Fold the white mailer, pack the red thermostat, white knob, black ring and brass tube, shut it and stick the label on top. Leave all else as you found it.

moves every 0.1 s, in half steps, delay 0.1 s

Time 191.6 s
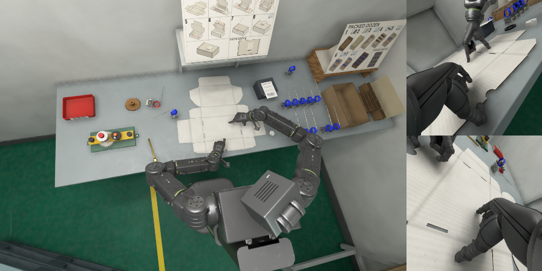C572 R584780358501600500401501512061t513489603i512590603m505537562r492534556l482532550e661718310 L561780318531593521481528406031t513491592i513432591m505464562r491466555l482467550e469736269

Lt498496498
Rt501502500i503498501 Lt498496498
Lt498496498
Rt501503500
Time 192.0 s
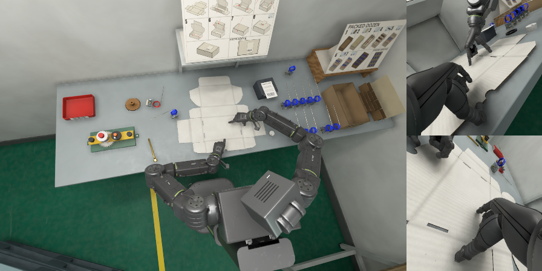C572 R584780358501600500401501512062t513489603i512591603m505537562r492534556l482532550e661718310 L561779318531592524481531407029t513490591i513432591m505464562r491466555l482467550e469736269

Rt503503501 L499492504512500498500t499496498
Rt503504501i503496502 L497486505524500496500
Rt503505501 L497480505531500492500t499496497
Rt501505501i503495502 L497476505533500492500
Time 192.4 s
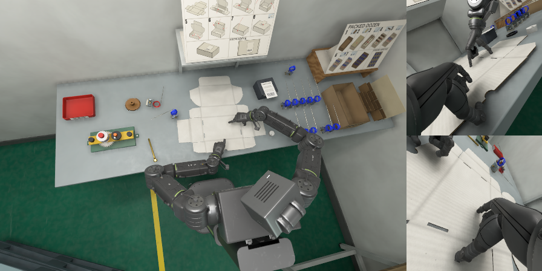C572 R584780358501600500401501512062t514489603i512591603m505537562r492534556l482532550e660718311 L561778318532589531481538409029t512489591i513432591m505464562r491466555l482467550e468738266

L497474507531500494500
Rt500504500i503494502 L497472505526500495500t501503501
L496468509e494496499
Ri503493503 L495462517e494486513
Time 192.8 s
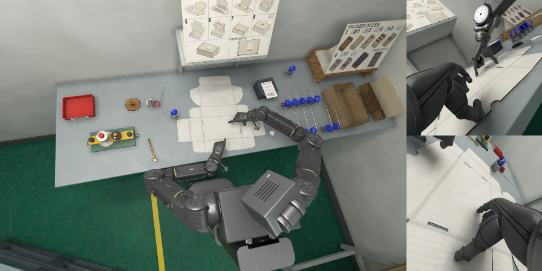C572 R584780358502600500401502512062t514490602i513592603m505537562r492534556l482532550e660717311 L560773319536582545483553417026t512486590i513432591m505464562r491466555l482467550e468739262

Ri503492504 L493458530500500500500e493478528
Rt499504501 L493458540492500501500e495470540
Ri503491504 L493464550478500504500e497458558
L493474558465500507500
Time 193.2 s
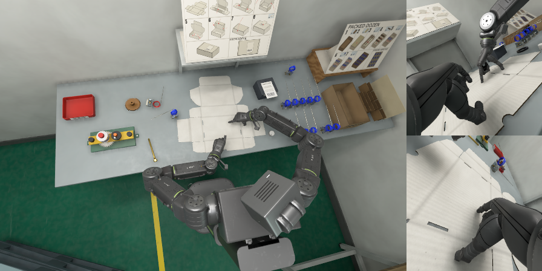C572 R584780358502600500401502512061t514490602i513591603m505537562r492534556l482532550e660718311 L560767324535582544483552416028t513488590i513432591m505464562r491466555l482467550e467734268

Ri504491504 L492490563455500509500
Rt498504501 L492502563453500509500
Ri503491503 L492512563457500508500
Ri503491503 L490520563463500507500
